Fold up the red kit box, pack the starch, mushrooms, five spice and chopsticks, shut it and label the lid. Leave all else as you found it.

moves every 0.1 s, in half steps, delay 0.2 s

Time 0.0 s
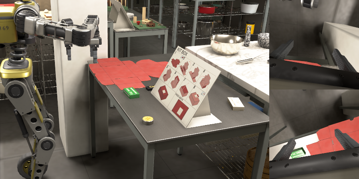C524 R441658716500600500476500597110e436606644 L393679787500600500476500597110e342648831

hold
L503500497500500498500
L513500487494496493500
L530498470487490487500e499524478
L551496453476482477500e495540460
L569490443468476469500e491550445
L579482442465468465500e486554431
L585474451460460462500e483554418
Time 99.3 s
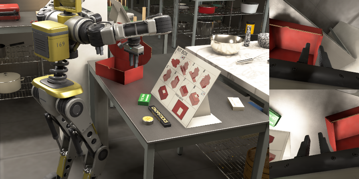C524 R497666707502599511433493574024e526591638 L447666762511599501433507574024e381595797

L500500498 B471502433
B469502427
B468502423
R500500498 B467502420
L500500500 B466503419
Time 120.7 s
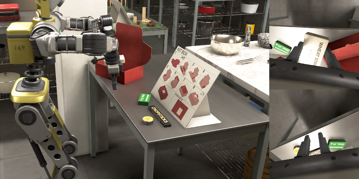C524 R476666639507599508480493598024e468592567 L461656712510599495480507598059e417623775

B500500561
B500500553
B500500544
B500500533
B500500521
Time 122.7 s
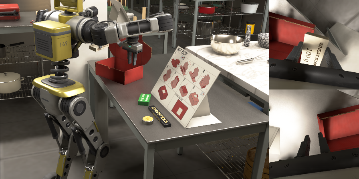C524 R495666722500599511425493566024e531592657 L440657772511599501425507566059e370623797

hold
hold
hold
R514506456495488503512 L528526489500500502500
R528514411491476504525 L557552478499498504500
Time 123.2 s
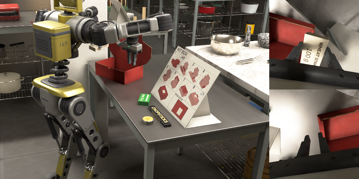C524 R495666721501599511425493566024e531592656 L440656771511599502425507566059e370623797

R535518389489470507500 L569564469499498506500
R534518391487470505513 L567562472499500504500
R534516393486468503500 L564566477499502504500
R536518391486468501513 L557570482499502506500
R535518389486470501500 L536572496500502508500
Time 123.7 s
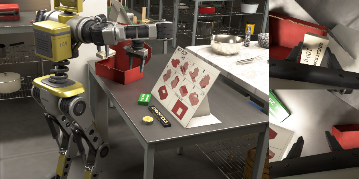C524 R502670698495600502413495548062e528599628 L454670765506600501425504566059e388631793

R534516391485470499513 L513574509499504506500
R534516391485468497500 L501568512499504504500
R533516398483470498500 L497558505
R523510433487482499500 L498546500
R510504475 L498538500500500500510
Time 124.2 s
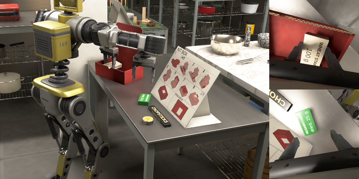C524 R511674669496599489402499522088e514607603 L460689765500600500426500568059e392637789

L500522502500500500508
R500500500500500498500 L500508500
R500500500
hold
hold
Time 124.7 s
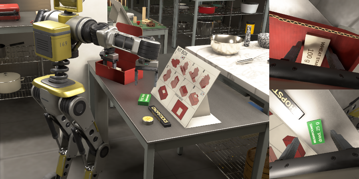C524 R513675663497599485401500517088e512608601 L460696765500600500426500568067e392639788

hold
hold
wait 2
R497538497 L500456500
R492572492500502500500 L501414498
R493580487 L504404489501498496500
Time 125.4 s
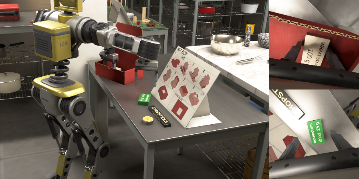C524 R513678663497599485401500517088e513608601 L460693765500600500426500568067e392638789

R496568491 L500420482501498494500
R496558493 L473428500e478480513
R498548492500500500460 L445434529e449476520
R499526494500500500460 L438454550499500504500e437456527
R500508498500500500460 L447476554499502506500e445458521
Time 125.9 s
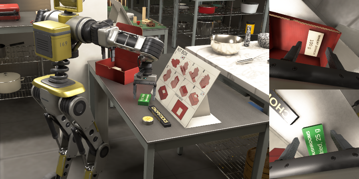C524 R512696661497599484402500518070e517608606 L455671766503600500426502567067e388630793

R500502500502500500490 L469490536e467478510
R500502500500500500490 Le488492503
R500502500500500500490
hold
hold
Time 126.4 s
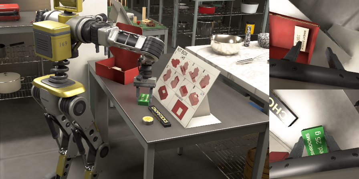C524 R512697660497599484402500518054e517608606 L448668773501600500426500568067e380624796

hold
R492466527504506499500
R484434553506512501500 L500500500
R472432574506514501500
R464448589506516501500e546492571
R459458596504518501500e551492593 Le500504500
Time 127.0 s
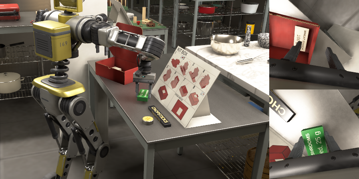C524 R508687670496599488403499524054e520607610 L448668773500600500426500568067e380624796

R457462597504518501500
R453466597504518501500
R456470599504518501500
R456472601502518501500
R454474599502518501500
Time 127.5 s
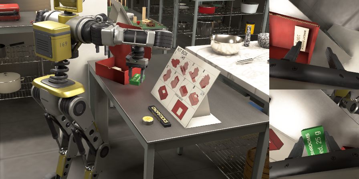C524 R498678693495600492408498538054e531604638 L448668773501600500426500568067e380625796

R454476599502516501500e497486618
R456478599500516502500e489486611
R456484601499516502500e479492612
R456492601499516502500e472498605
R462506601498516500500
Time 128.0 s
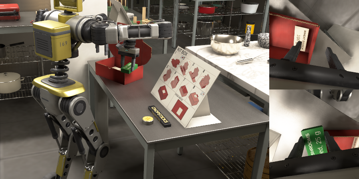C524 R486671720492599493415497553054e530601669 L448668773500600500426500568067e380624796

R473524593496516501500
R493556559494516501500
R514582523494514501500
R519588502498510500500
R513576495500506500500
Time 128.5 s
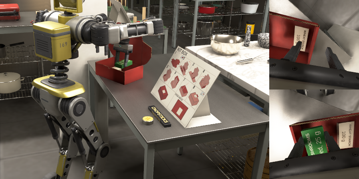C524 R480679741490599489424499565054e522608688 L448668773501600500426500568067e380625796

R505560495
R501546498500500498511
R501528498
R500510500500500500500
hold
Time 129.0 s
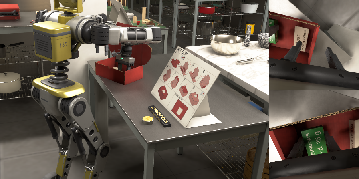C524 R482696741490599488426500567065e521616689 L448668773501600500426500568067e380625796

hold
hold
hold
R502454500 L480500519501498494500
R498410499 L460500538501498487500
R481394496502504501500e510442489 L449500547500496484500
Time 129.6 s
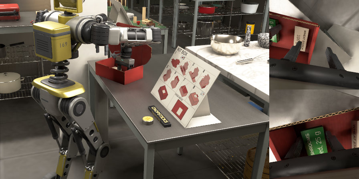C524 R482693741489599488426500567065e522614688 L446668775502600500426501567067e377625796

R467410483503508503503e511450485 L455500544500496484500
R482440449503510505500e522464456 L472500527e449492494
R502470415501510506500 L490500509501500498500e479500499
R521492398501510506500 Le499494502
R531504396503510503503
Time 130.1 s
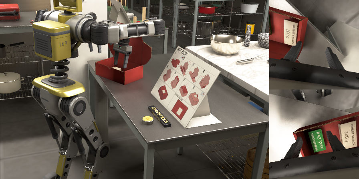C524 R479673728485599492431495573068e527603678 L437668783512599501425509566067e360622796

R535510397501510504500
R538510399501510504500
R540512398501510504500
R540510400499510502504
R540510400498510500500
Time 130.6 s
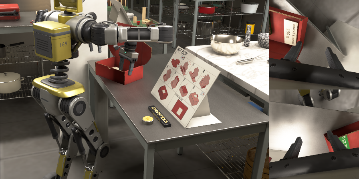C524 R487675704482598496438492578071e532605645 L437667783512599501425508566067e360622796

R542510400498510500500
R542510400498510500500
R542508400498510500503
R540508400498510500500
R540506398498510499500
